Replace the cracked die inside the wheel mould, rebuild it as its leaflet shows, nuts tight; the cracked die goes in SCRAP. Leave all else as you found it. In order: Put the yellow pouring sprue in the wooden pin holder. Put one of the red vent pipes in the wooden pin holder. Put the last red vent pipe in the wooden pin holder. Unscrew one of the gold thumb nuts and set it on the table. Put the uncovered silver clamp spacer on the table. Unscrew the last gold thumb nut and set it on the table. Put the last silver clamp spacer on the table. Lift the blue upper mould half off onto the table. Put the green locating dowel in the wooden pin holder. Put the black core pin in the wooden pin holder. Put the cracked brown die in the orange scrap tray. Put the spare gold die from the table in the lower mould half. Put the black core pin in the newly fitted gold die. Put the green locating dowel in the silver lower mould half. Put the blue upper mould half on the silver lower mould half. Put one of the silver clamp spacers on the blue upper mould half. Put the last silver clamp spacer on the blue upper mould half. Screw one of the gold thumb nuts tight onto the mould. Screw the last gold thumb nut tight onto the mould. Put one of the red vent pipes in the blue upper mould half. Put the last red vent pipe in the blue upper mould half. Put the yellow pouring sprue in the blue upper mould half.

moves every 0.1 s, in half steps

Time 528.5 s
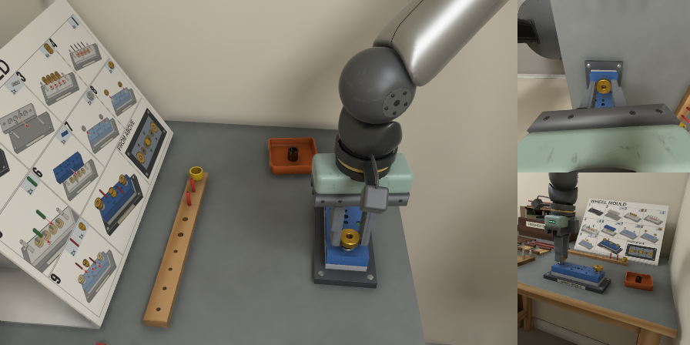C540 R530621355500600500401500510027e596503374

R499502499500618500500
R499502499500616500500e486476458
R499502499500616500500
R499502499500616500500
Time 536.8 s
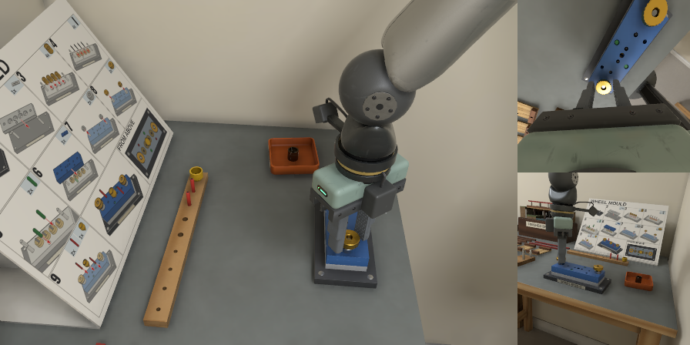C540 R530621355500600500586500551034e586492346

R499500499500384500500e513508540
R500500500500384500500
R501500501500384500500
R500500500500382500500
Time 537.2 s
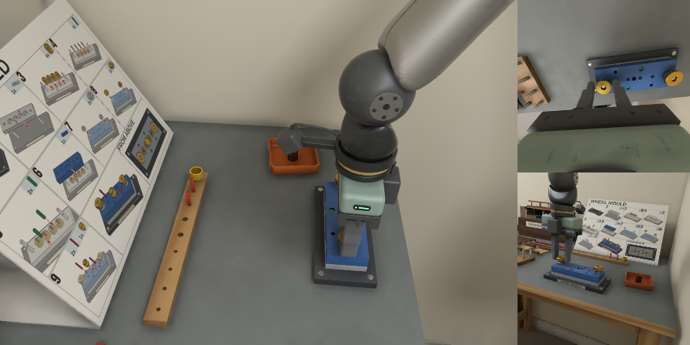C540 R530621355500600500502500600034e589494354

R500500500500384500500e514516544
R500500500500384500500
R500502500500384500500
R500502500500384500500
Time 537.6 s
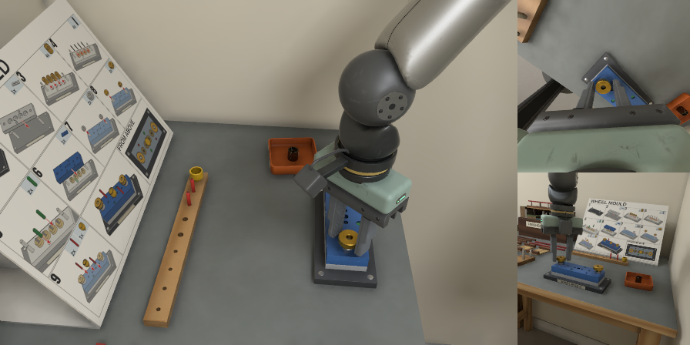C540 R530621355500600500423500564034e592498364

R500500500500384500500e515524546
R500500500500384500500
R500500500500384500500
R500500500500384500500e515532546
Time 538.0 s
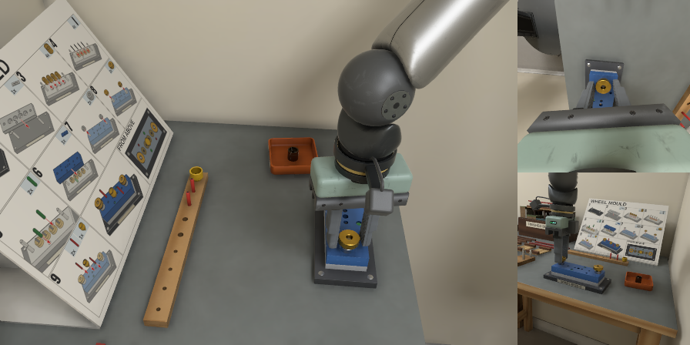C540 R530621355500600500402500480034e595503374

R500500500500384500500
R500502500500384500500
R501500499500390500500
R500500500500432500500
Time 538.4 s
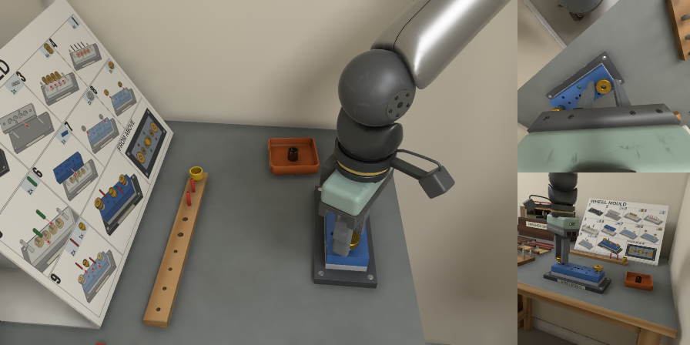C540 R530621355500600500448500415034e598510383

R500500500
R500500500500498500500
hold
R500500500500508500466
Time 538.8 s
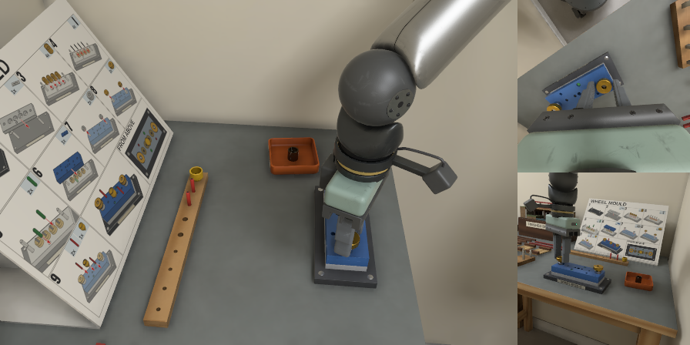C540 R530621355500600500450500413034e599511383

R500502500500550500500e496490490
R500500500500594500500
R500500500500614500500
R500500500500618500500
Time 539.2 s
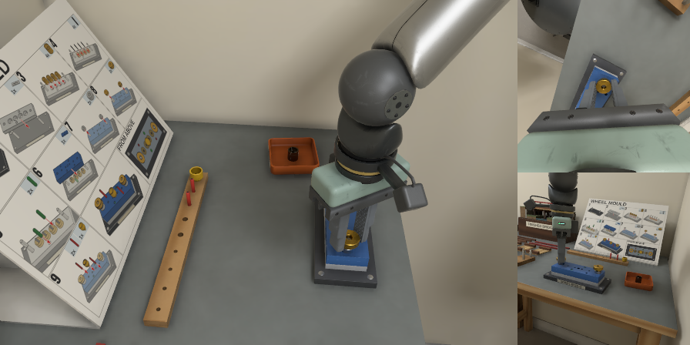C540 R530621355500600500406500466027e597506378

R500500500500618500500e486470458
R500500500500616500500
R499500499500616500500
R499500499500618500500
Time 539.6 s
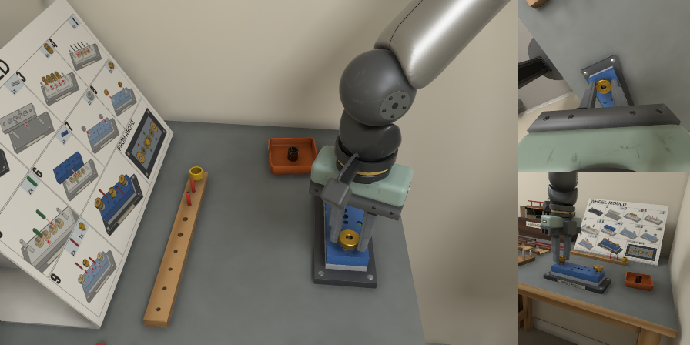C540 R530621355500600500415500552027e594500368

R499500499500616500500
R497500500500616500500e487484460
R497500500500616500500
R497500500500616500500
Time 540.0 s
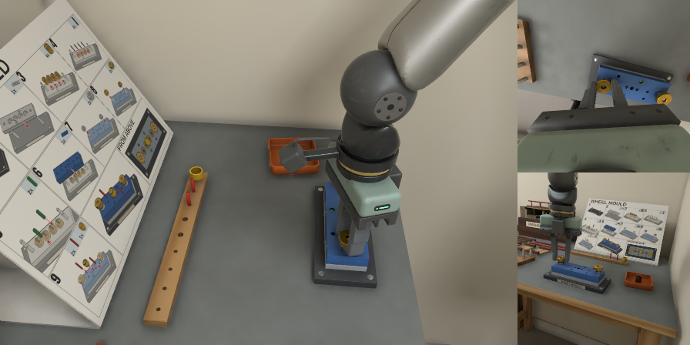C540 R530621355500600500487500599027e591495359

R497500500500618500500
R497500500500618500500
R499500501500616500500e486492467
R499500501500616500500
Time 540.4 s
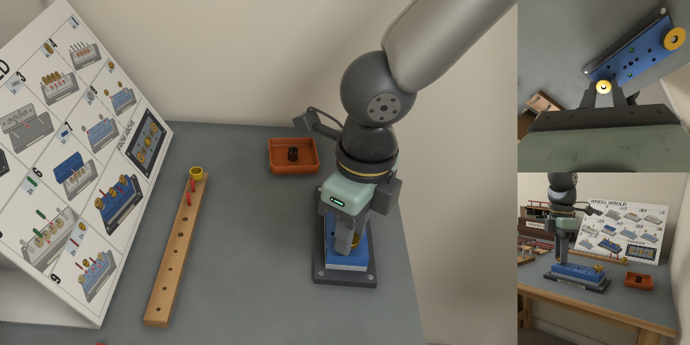C540 R530621355500600500570500572027e588493350

R499500501500616500500
R499500501500616500500
R499500501500618500500
R499500501500618500500e488498470
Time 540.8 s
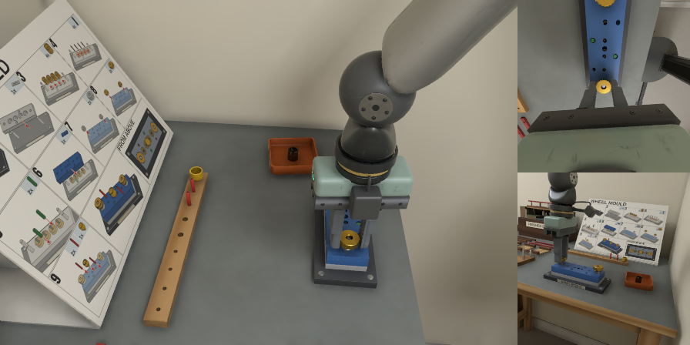C540 R530621355500600500599500490027e584492341

R499500501500616500500
R500500503500616500500
R500500503500616500500
R500500503500600500510
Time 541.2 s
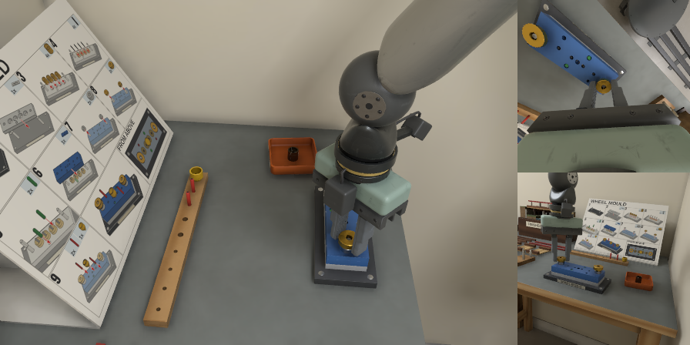C540 R530622355500600500556500417027e582491334

R500500503501518499507
R501500501501432499500e508500523
R501502499500394500500
R500500500500386500500
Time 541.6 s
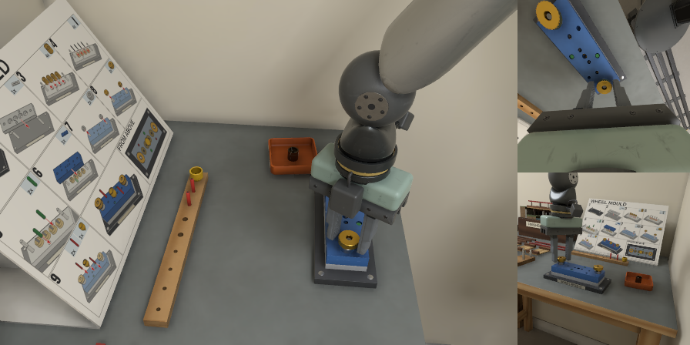C540 R530622355500600500588500452034e583491337

R500500500500384500500
R500500500500386500500
R501500499500386500500
R501500499500386500500e514506542
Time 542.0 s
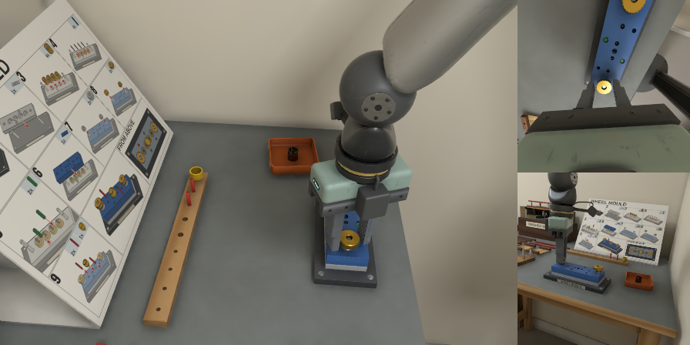C540 R530621355500600500592500538034e585492343

R500502500500386500500
R499502501500388500500
R500500500501388499500
R500500500501386499500
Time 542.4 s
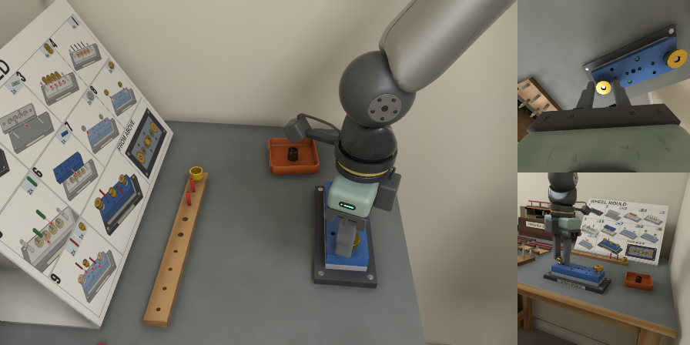C540 R530621355500600501531500595034e588493352

R500500500500386500500e515514543
R500500500500386500500
R503500500500386500500
R499500499500388500500
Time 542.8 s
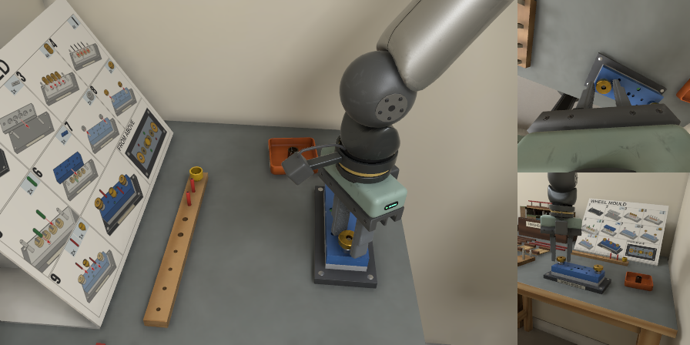C540 R530622355500600500455500590034e591496361

R500500500500388500500e514522547
R500502500500386500500
R501502501500386500500
R500500500500386500500
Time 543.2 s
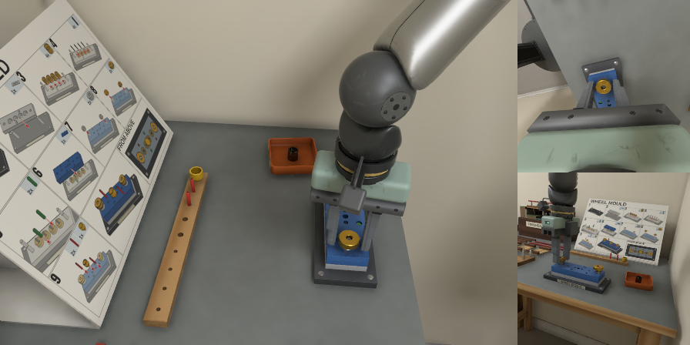C540 R530622355500600500401500513034e594501371

R500500500500386500500
R500500500500388500500e514534544
R500500500500388500500
R500500500500386500500
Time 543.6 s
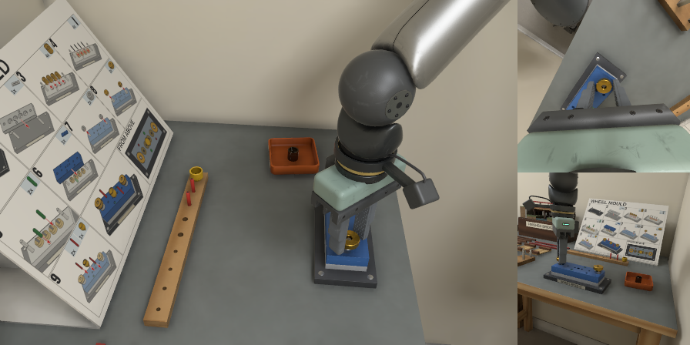C540 R530621355500600500426500432034e598508380

R499500499500386500500e510538540
R500502500500402500466
R500502500500484500500
R500500500500572500500
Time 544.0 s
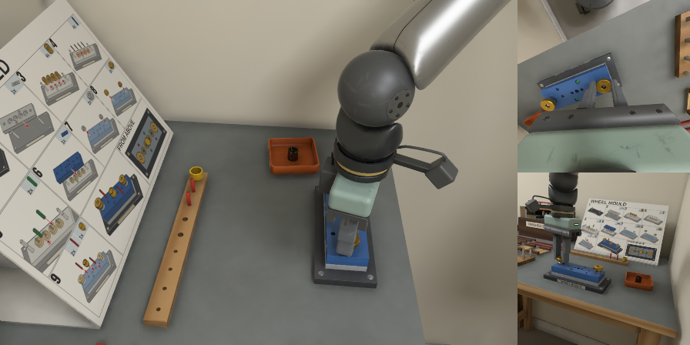C540 R530621355500600500455500411027e599513386

R500502500500610500500e490466466
R500502500500618500500
R500502500500618500500
R500500500500618500500
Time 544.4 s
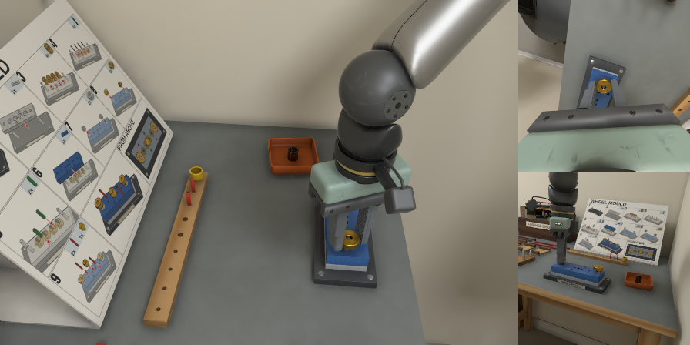C540 R530622355500600500402500479027e596505377

R500500500500618500500e486472458
R499500499500616500500
R499500499500616500500
R499500499500616500500
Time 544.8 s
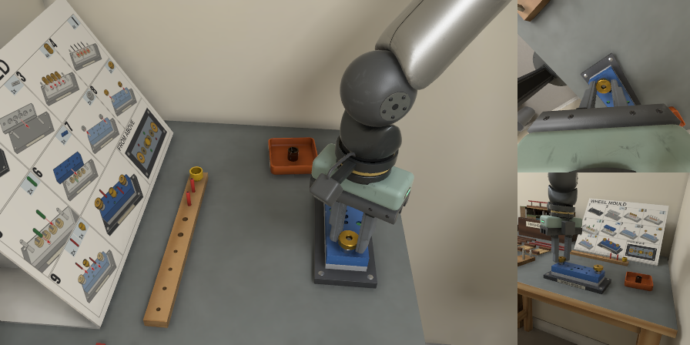C540 R530622355500600500423500564027e593499367

R499500499500616500500
R497500500500616500500e486486461
R497500500500618500500
R497500500500618500500
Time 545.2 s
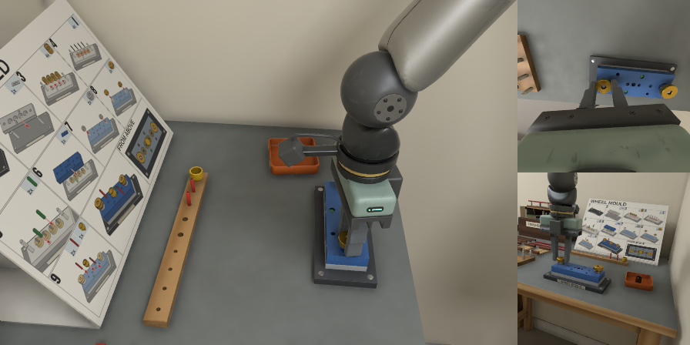C540 R530622355500600500502500600027e590495357

R497500500500616500500
R497500500500612500500
R497500503500596500500
R497500503500578500500e494498481
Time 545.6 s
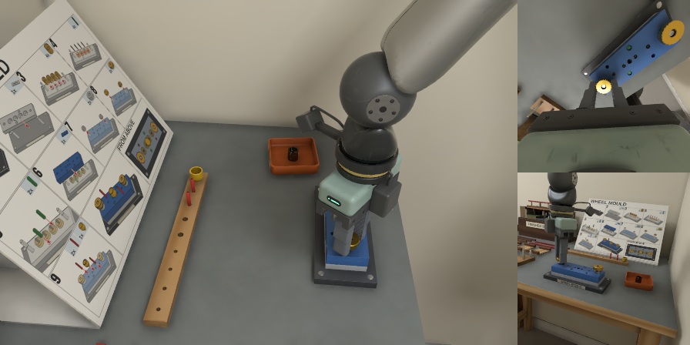C540 R530622355500600500572500569027e587493349

R497500503500570500500
R497500503500568500500
R497500503500566500500
R497500503500566500500
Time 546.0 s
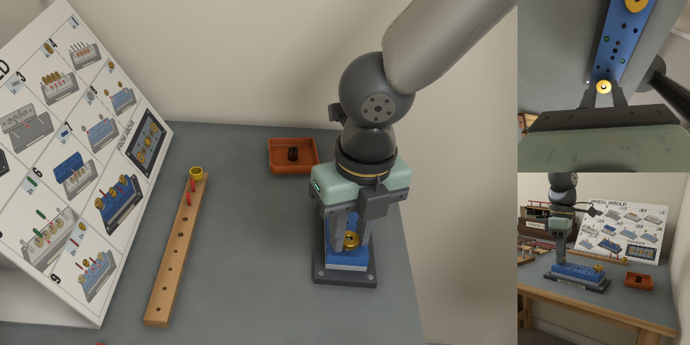C540 R530622355500600500597500524027e586492344

R497500503501568501500
R499500501501568501500
R500500503500568500500
R500500503500570500500
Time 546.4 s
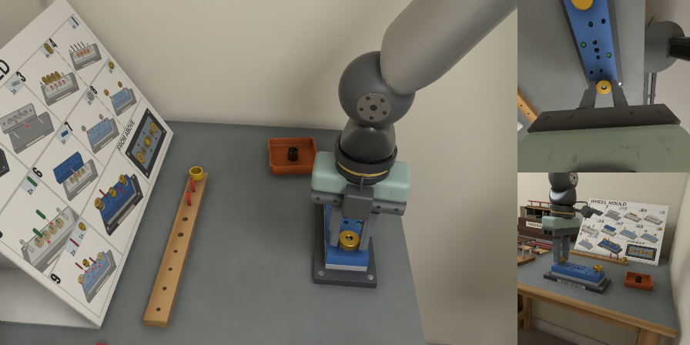C540 R530622355500600500596500473028e584492340

R499500501500570500500
R499500499500568500500e493498484
R497500500500568500500
R499500501500566500500
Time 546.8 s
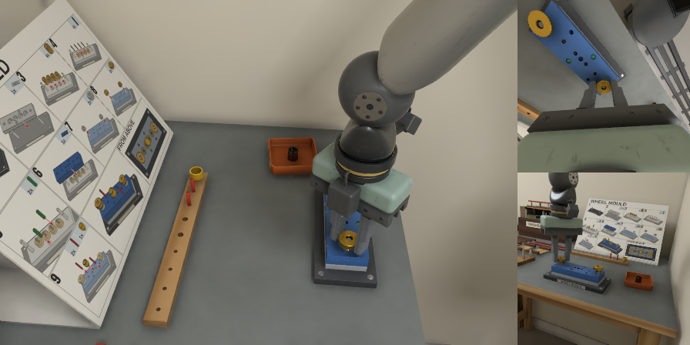C540 R530622355500600499571499429027e582492336

R497500500501542501500
R499500501501516501500
hold
hold
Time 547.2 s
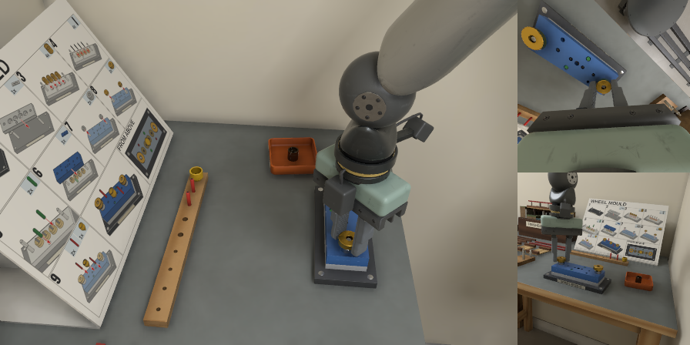C540 R530622355500600500561500421027e582492334

R499500501500514500500
R499500501500528500500
R499500501500534500500
R499500501500532500500
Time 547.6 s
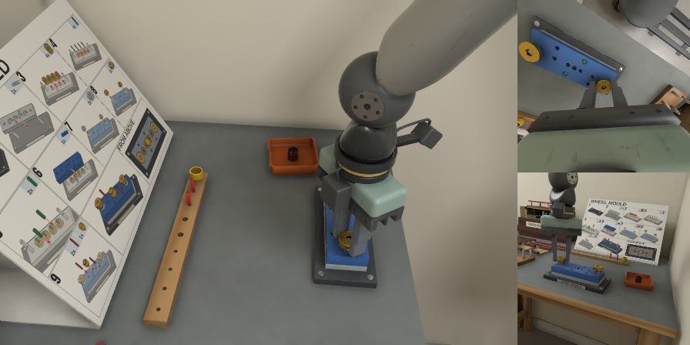C540 R530622355500600500544500410027e581492332

R499500501500520500500
hold
hold
R500500503500518500500
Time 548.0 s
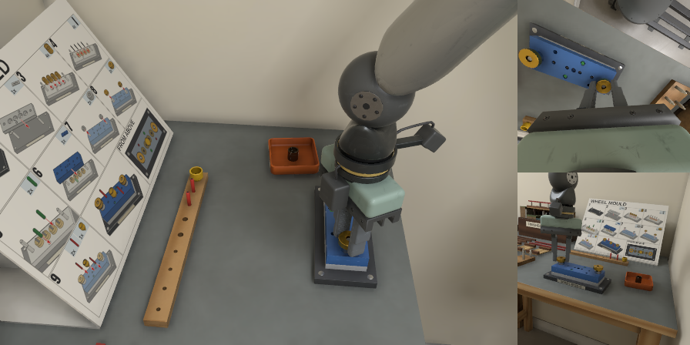C540 R530622355500600500538500407027e581492332

R500500503500534500500
R500500500501538499500
R499500501501536499510
R499500501500522500500
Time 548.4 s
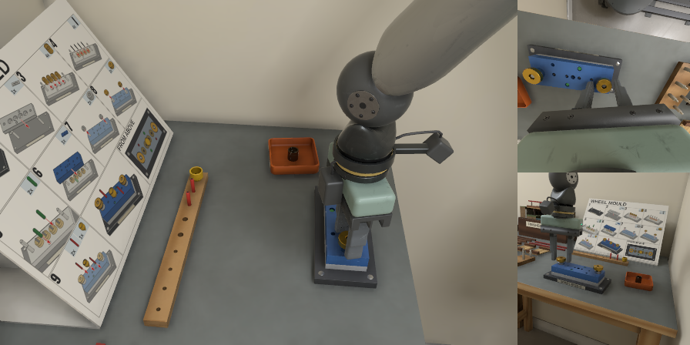C540 R530622355500600500513500401037e580492329

R501498501500508500500
R501486499e514492503
R497472500500496500500e521488502
R477462513500478500500
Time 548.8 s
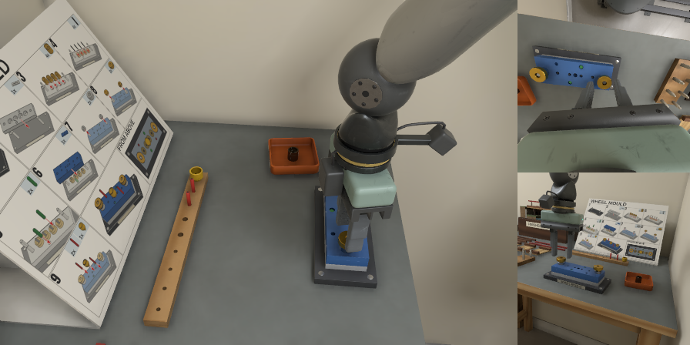C540 R529617355500600500515500401037e582491329

R450464525500458500479
R429474536500450500500
R418484544500450500500
R411490545500450500500
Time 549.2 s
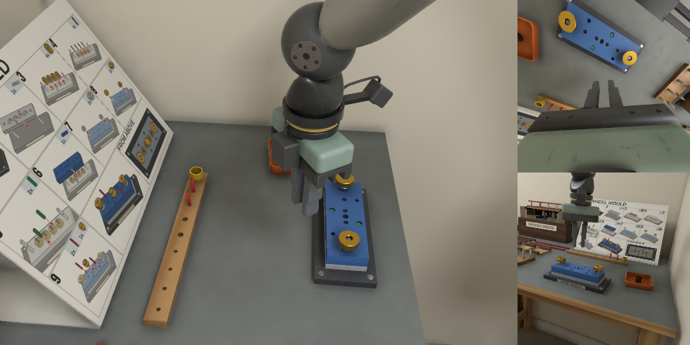C540 R513612364500600500550500413016e578495334

R411496545500450500500
R412502544501450501500
R412506544501450501500
R413510545500450500500
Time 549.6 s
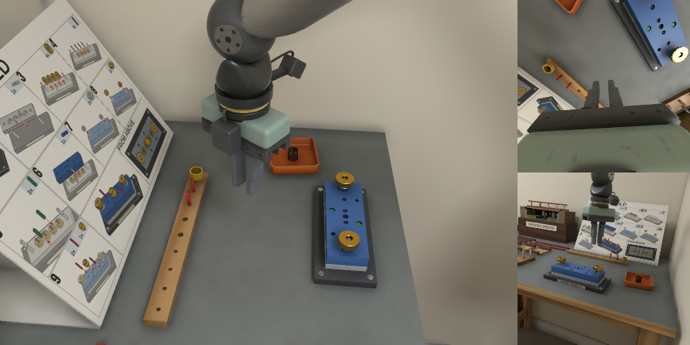C540 R496612372500600500576500435016e567506342

R412514546499450501500
R415522544499450501500
R422530540501450501500
R444536528501450501500
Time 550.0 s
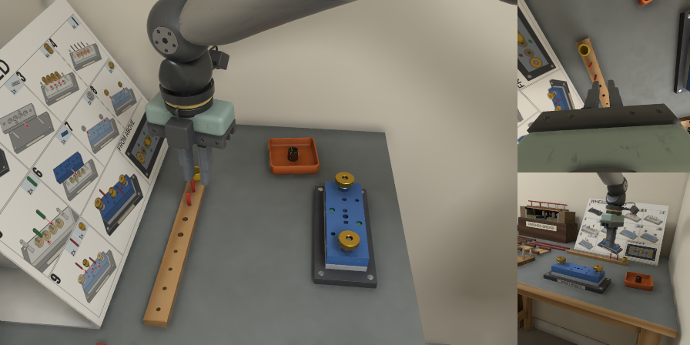C540 R477617382501600500595499469016e555526351

R467536514501454501500
R486520508501472501500
R494506503
hold
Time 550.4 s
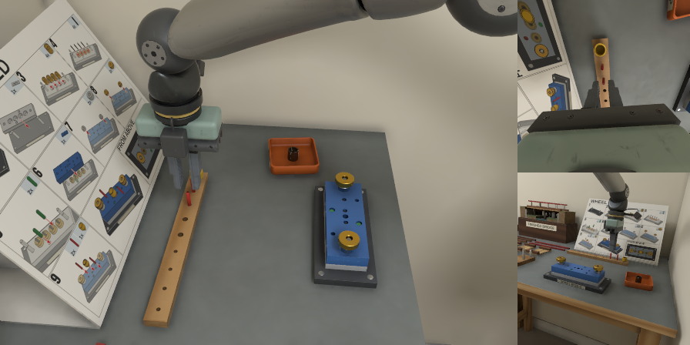C540 R473622384500600500600500491016e552534353

hold
R500506500
R500514500499500501500
R499526499
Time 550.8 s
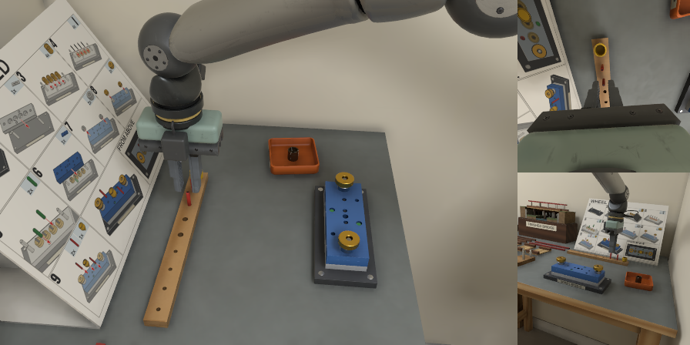C540 R473624384500600500600500491016e552534353

R500532500e495516510
R500522500
R500508500
hold
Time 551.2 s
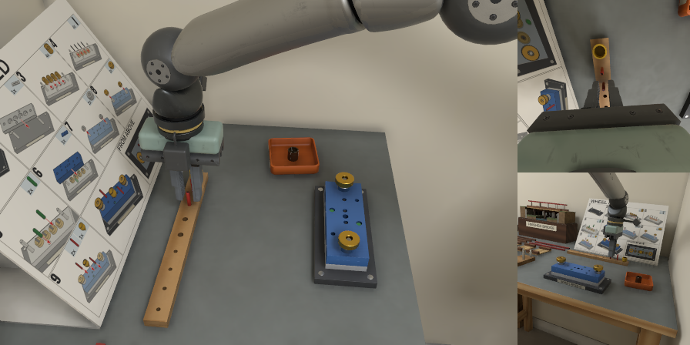C540 R473628384500600500600500490016e552537355

hold
R500500500500500500484
hold
hold
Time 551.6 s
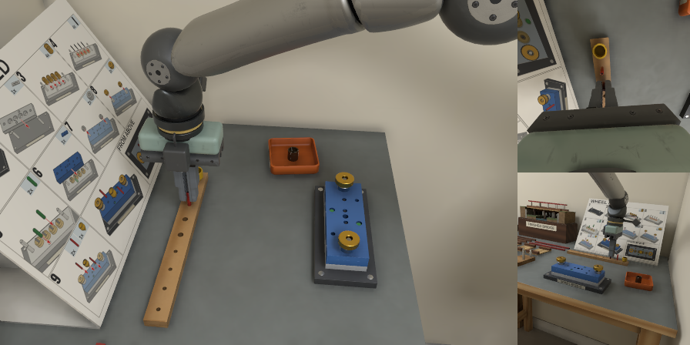C540 R473628384500600500600500490005e552537355

hold
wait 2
R500484500
R504468499
R522452491
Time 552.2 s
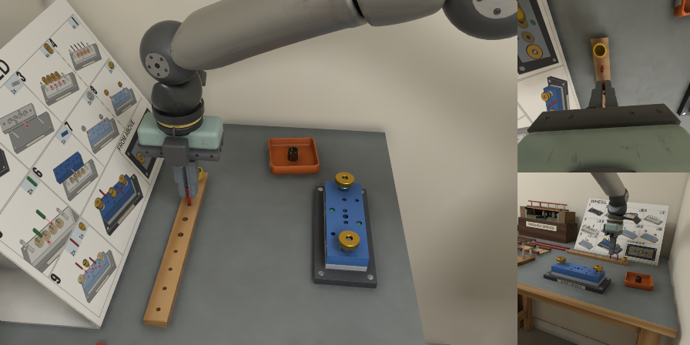C540 R473625384500600500600500490005e553534354

R544444483
R570448473
R588464465
R598476461
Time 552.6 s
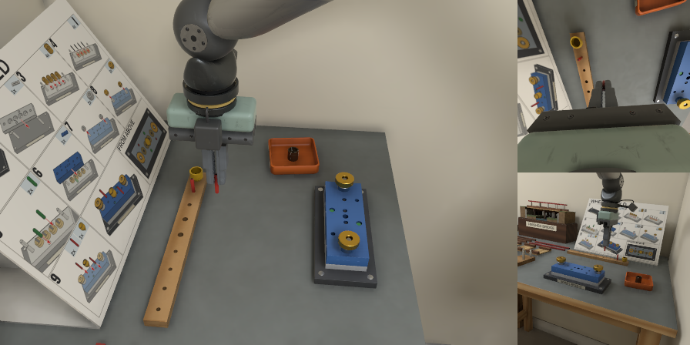C540 R487614378499600500600501491005e563514351

R599486460
R601494458e562432481
R599502460e560442482
R600508461e555450479
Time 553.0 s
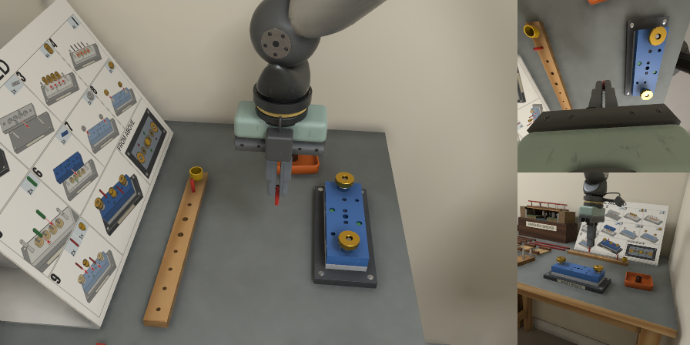C540 R509613369499600500600501491005e577498346

R593516462e546460479
R572524471e527478488
R546528482500502497500e510492496
R522520491
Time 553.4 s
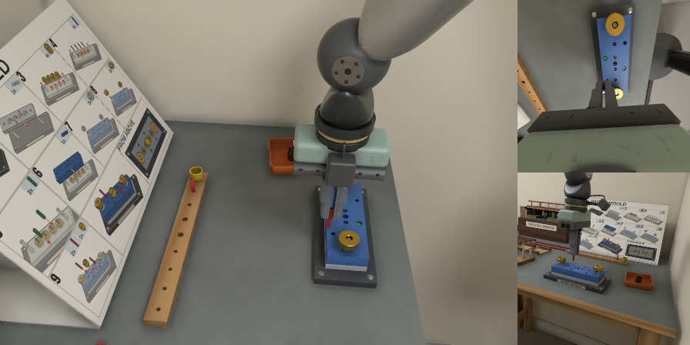C540 R525617363500600500599500490005e584492343

R507508496500500500500
hold
hold
R499502501
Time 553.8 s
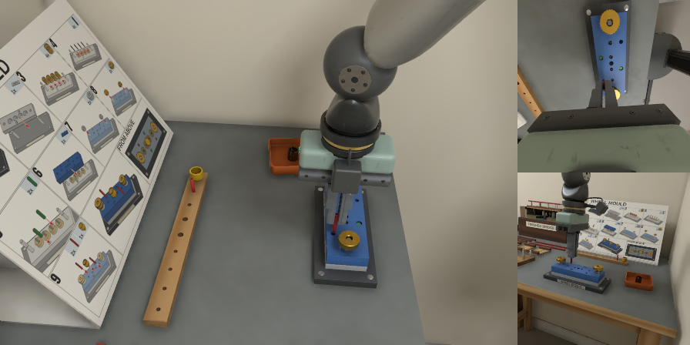C540 R526618362500600500599500490005e584492343

R499506501
R500512500
R500516500
R500518500
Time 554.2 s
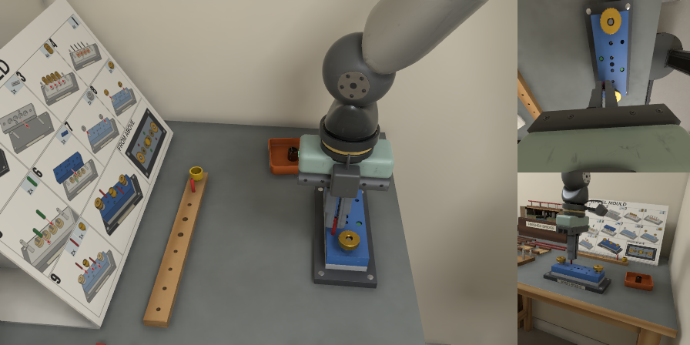C540 R526620362500600500599500490005e583493343

R500522500
R500524500
R500522500
hold
hold
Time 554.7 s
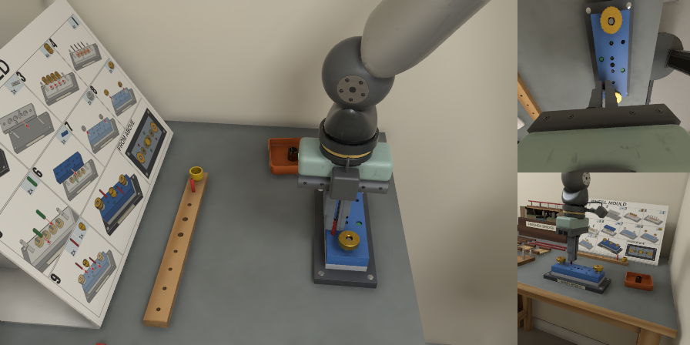C540 R526621362500600500599500490005e582494344

hold
R501512501
R501504501
R501502501
R500502500500500500511
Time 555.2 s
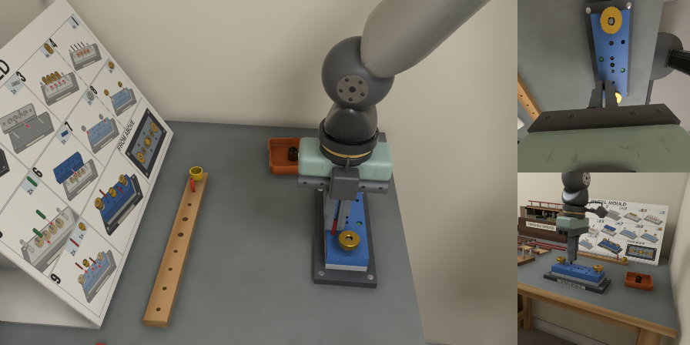C540 R526621362500600500599500490005e582494343

hold
hold
hold
R500496500
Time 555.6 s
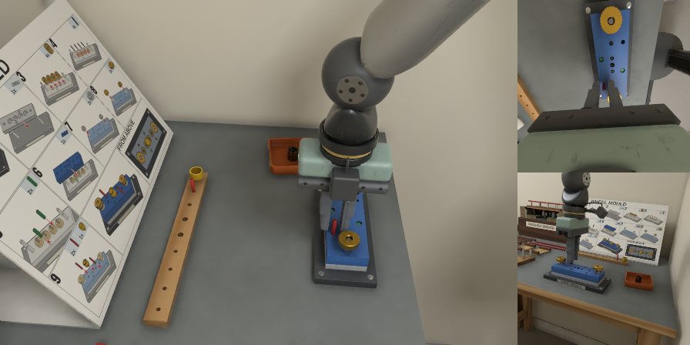C540 R526621362500600500599500490016e582494344

R500478500
R497460503
R478456512
R454462524
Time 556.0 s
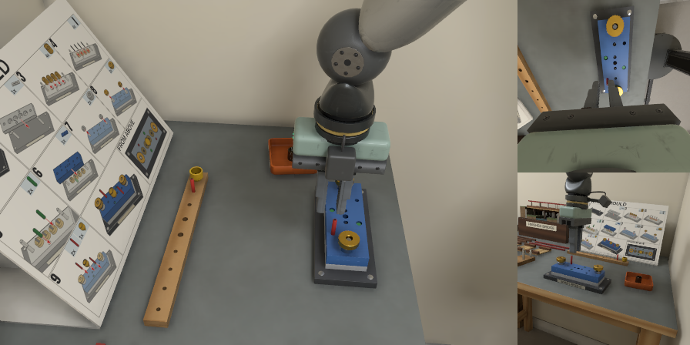C540 R523613364500600500599500490016e585492342

R432474536
R422484542
R418492544
R415498544
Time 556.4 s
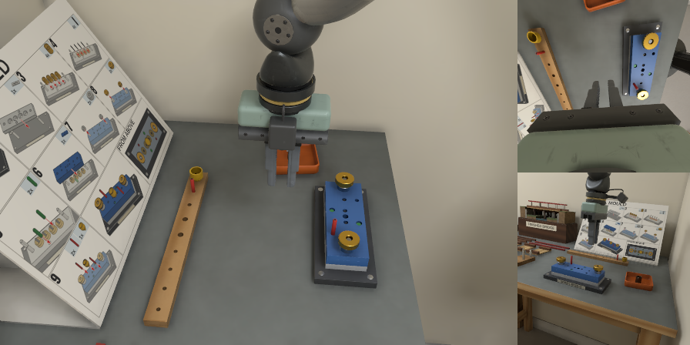C540 R505610373500600500599500490016e577499346

R415504544
R416508545
R418514544e448574532
R418520544
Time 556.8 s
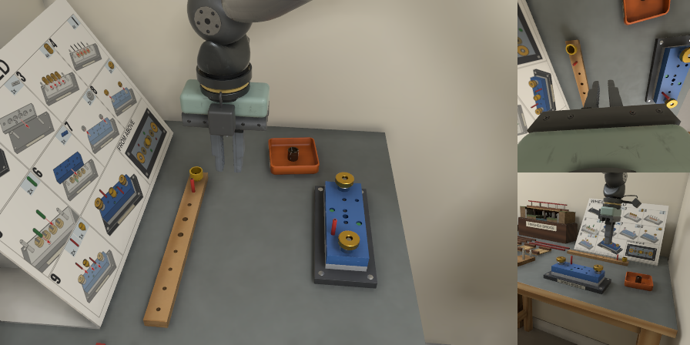C540 R487612383500600499599500490016e565514352

R422528542
R429536536
R451542527
R473538515501498501500
